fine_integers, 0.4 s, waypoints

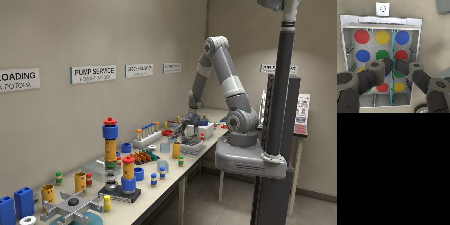R 356 -358 66, 11 7 -99, 97 -24 9, 0, tips 0 -13 175, 30 95 176, 0 11 178, -30 95 176. Base. Camera 139 1222 595, 21 -95 -22, -97 -22 3
35593,-35801,6649,24605,19235,2102,26,0,-1266,17517,3034,9515,17593,0,1091,17762,-3034,9515,17593,0,0,0

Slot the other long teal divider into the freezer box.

35643,-35839,6685,24610,19239,2160,702,0,-1661,17524,3034,11415,16493,0,1389,17760,-3034,11415,16493,0,0,0
